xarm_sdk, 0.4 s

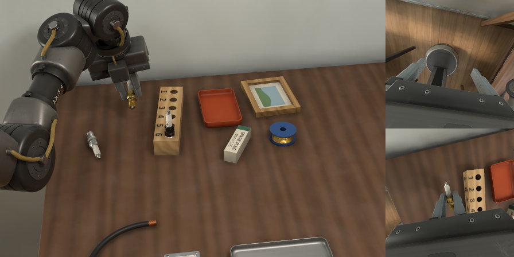R 612 -555 57, 29 -16 -94, 2 -98 18, 17. L 385 -40 215, 0 0 -100, 0 -100 0, 110. Camera -471 -640 725, 82 -3 -58, -5 -100 -2
right.set_servo_cartesian([611.9, -555.5, 57.3, 169.5, -16.2, 4.0])
right.set_gripper_position(132)
left.set_servo_cartesian([385.1, -40.2, 215.4, -180.0, 0.1, 0.0])
left.set_gripper_position(850)

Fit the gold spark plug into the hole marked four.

right.set_servo_cartesian([612.6, -574.3, 72.3, 176.4, -37.1, -14.7])
right.set_gripper_position(0)
left.set_servo_cartesian([384.9, -40.1, 215.5, -180.0, 0.0, 0.0])
